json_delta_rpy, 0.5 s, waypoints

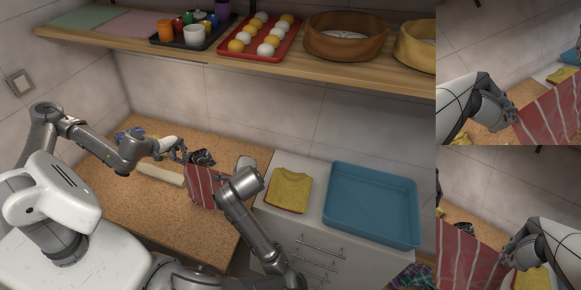R 539 -155 1060, 17 27 -95, 97 12 20, 0, tips 17 45 135, 28 54 136, 8 53 136, -11 46 60. L 540 66 1061, 16 -27 -95, -97 12 -19, 0, tips 17 -41 134, 26 -51 135, 8 -51 135, -11 -47 60. Base. Camera -28 -374 1806, 64 33 -69, 41 -91 -5

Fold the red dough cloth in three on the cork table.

{"right": {"position": {"x": 11.5, "y": 0.2, "z": -8.9}, "rotation": {"roll": 0.1, "pitch": 1.9, "yaw": -0.5}, "thumb": {"thumb_x": 2.6, "thumb_y": 20.8, "thumb_z": -8.4}, "index": {"index_x": -5.0, "index_y": -10.6, "index_z": -4.9}, "middle": {"middle_x": -2.0, "middle_y": -9.1, "middle_z": -4.5}, "ring": {"ring_x": 0.0, "ring_y": -0.5, "ring_z": -0.1}}, "left": {"position": {"x": 10.8, "y": -0.7, "z": -9.6}, "rotation": {"roll": 0.1, "pitch": 1.0, "yaw": 0.0}, "thumb": {"thumb_x": 1.8, "thumb_y": -19.1, "thumb_z": -7.0}, "index": {"index_x": -3.0, "index_y": 8.7, "index_z": -3.5}, "middle": {"middle_x": -2.1, "middle_y": 9.0, "middle_z": -5.0}, "ring": {"ring_x": 0.0, "ring_y": 0.6, "ring_z": 0.1}}}
